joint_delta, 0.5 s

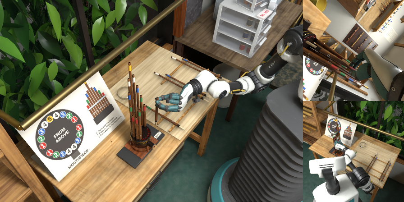R joints -1 19 123 21 -27 -90, 541 -297 288, 90 -43 3, 43 90 0, 4, tips 14 36 124, 23 55 125, 6 56 125, -10 43 56, -22 42 51. Torso joints 360. Base. Camera 881 335 1136, -29 -58 -76, -90 44 0

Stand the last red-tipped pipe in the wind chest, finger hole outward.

R518454471453510495496t501512496i499495498m500494497r500500500l501499501
